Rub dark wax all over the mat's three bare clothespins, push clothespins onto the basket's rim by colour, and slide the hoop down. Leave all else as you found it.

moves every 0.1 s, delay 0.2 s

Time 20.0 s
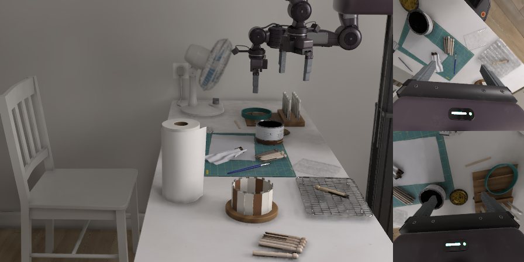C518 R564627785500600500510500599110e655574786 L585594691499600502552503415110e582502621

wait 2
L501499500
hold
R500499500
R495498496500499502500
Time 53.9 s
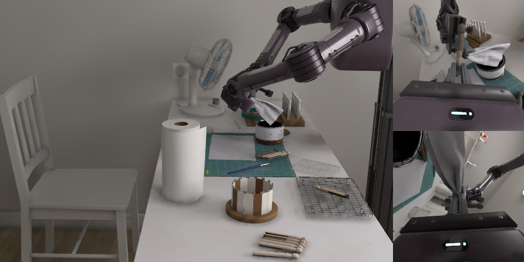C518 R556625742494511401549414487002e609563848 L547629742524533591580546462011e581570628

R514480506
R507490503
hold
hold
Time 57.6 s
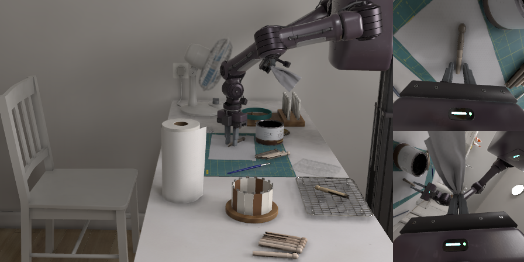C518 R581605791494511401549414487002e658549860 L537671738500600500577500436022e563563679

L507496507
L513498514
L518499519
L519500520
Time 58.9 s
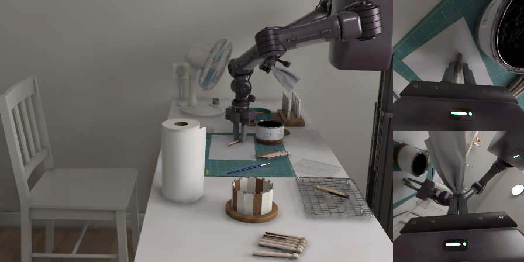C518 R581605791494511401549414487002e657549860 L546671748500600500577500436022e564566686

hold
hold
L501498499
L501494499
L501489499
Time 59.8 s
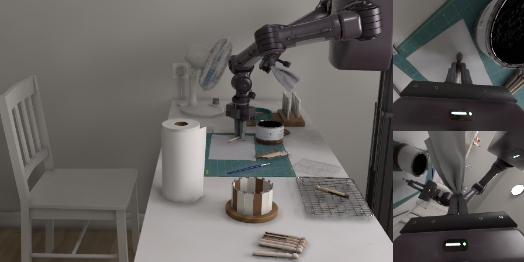C518 R581605791494511401549414487002e657549860 L546666749500600500577500436011e563562685

R486505476496507500500 L502460496520501495500
R480507467495511500500 L502456495527502493500
R476508459494514500500 L502452495531502492500
R473509456492515500500e459514499 L503448495533502492500e522502433
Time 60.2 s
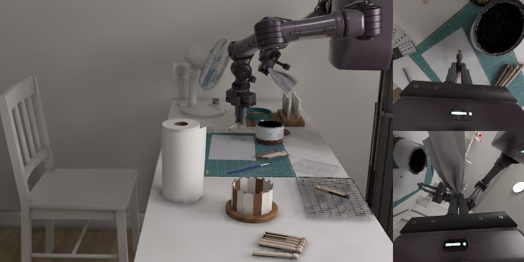C518 R577606785488508401548413487002e655549860 L547650748505598518576509436011e561556667

R472510456491516500500 L503446495534502492500e527505441
R472511456491516500500 L502444495534502492500e530510450
R472510456491516500500 L501446494533502493500e528510461
R472511455491516500500 L501450493531502494500
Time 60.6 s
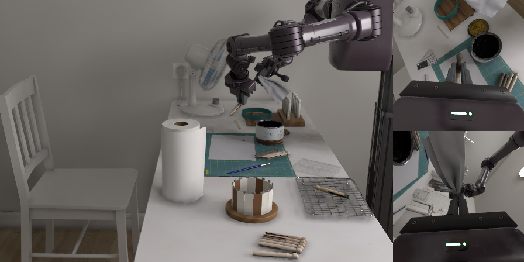C518 R565611767468497405545412487002e638554859 L547628746516577562577529443011e570557638

R472511455491516500500 L501460493525501495500
R473510457492515500500 L502473494517500496500
R476509463493513500500 L501485498510500498500
R480508470494511500500 L501494500
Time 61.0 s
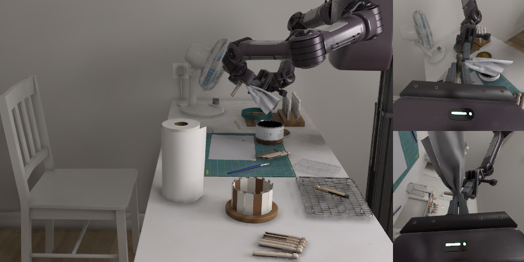C518 R552616747447485417543410489002e618571850 L547606743523542588579545458011e581561623

R487505480496508500500
R494502489498504500500
R498500496499502500500
R500500499
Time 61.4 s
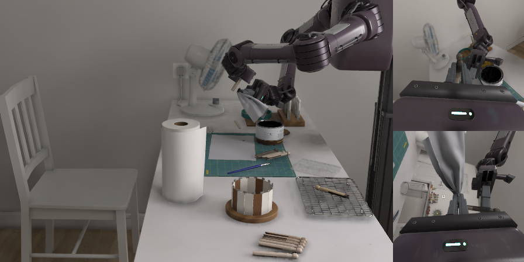C518 R543619734435478428541409491002e611587837 L547602742524533591580547462011e583562622

hold
L501499500
hold
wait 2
R501494503500500501500
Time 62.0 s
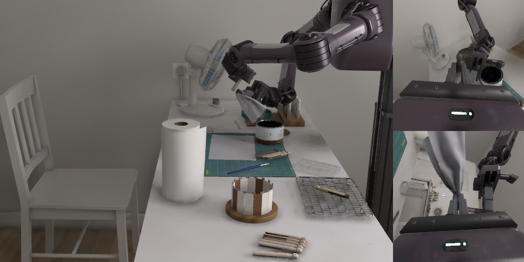C518 R543619733433477429541409491002e610588836 L547602742524534591580547462011e583562622

R500489506501501502500
R498489508
R495492508500500501500
R494499504
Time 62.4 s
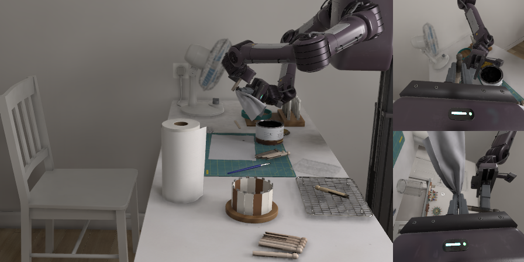C518 R542617734433477430542410490002e611587837 L547602742524534591580547462011e583562622

R494506501
R494508500
R495506500
R500499500
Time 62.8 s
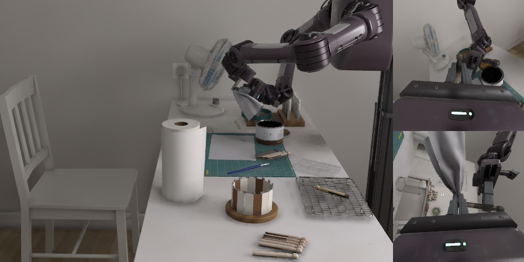C518 R540617736434476429543410490002e610586837 L547602742524533591580547462011e583562622

R506492502
R511484503e501490509
R514478503e502486512
R513479503500499501500
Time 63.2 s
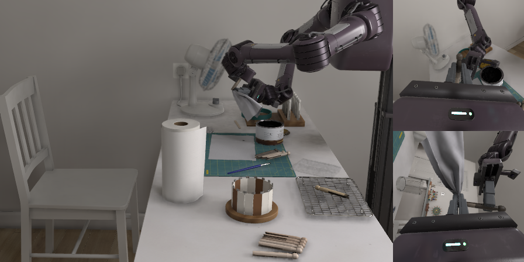C518 R540617736433476429542410490002e611586837 L547602742524533591580547462011e583562622

R511482502502497501500
R507489502508489502500
R504495502514480503500
R503499504518473504500
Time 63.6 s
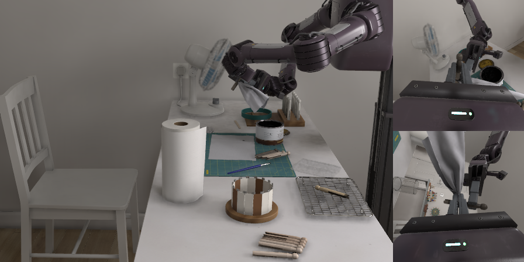C518 R545609737436479426543410489002e612580843 L547602742524533591580547462011e583562622

R503501506520469504500
R503501507519470504500e483462500
R502503507516474503500
R497507504510483502500
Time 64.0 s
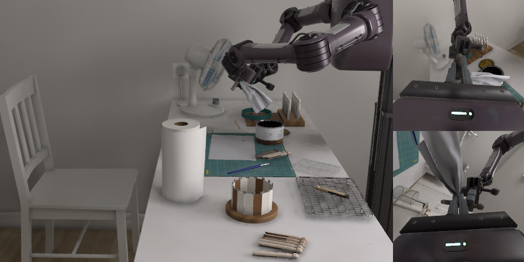C518 R546609739473499404554417485002e611564849 L547602743524533591580547462011e583562622

R493512502505492501500
R489519500
R486523500
R487521500
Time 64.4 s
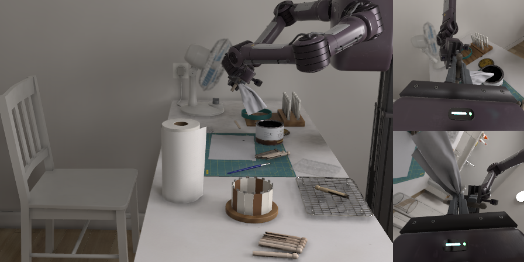C518 R546612740495510401559420488002e604556846 L547603742523534591580547462011e583562622

R491517500
R498513501
R506508501500501498500
R508504503500501490500 L501499500500500500500
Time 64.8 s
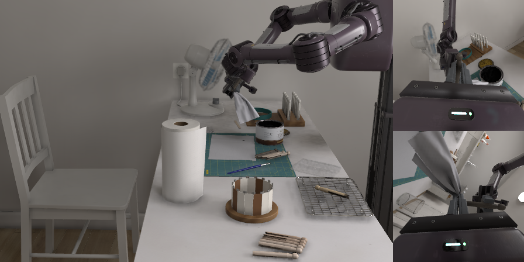C518 R540620739494511401559420488002e600561842 L547602742524533591580546462011e583562622

R505501506499502480500 L501499500
R500497511498504466500
R497495515497505453500
R495493517497506447500
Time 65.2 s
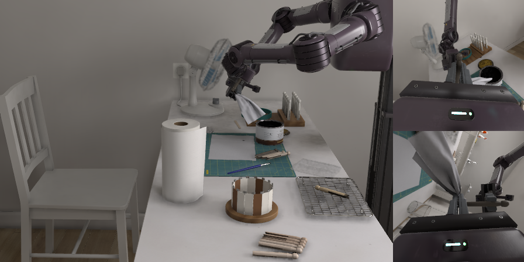C518 R542622741494511401545412487002e601563843 L547602742524533591580546462011e583562622

R495492517497506445500e509503505
R495492516497506444500e507502504
R495492515497506444500
R495492508497506444500
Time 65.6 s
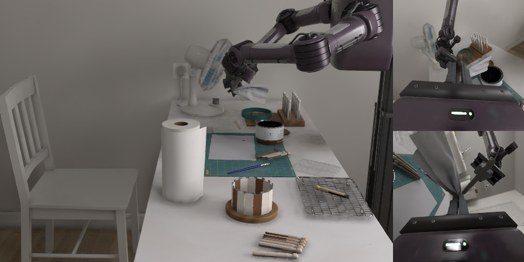C518 R540619749494511401459409492002e607565846 L547602742524533591580546462011e583562622

R494491500497506444500
R494491491497506444500
R494491485497507444500
R495491483497507444500e494510492
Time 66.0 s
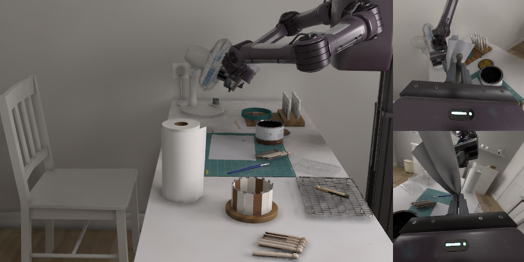C518 R537615751494511401404473502002e610567847 L547602742524533591580546462011e583562622

R495491484497506444500e493509491
R495492484497506447500e492512490
R496493486497506452500e494512491
R498495489498504465500
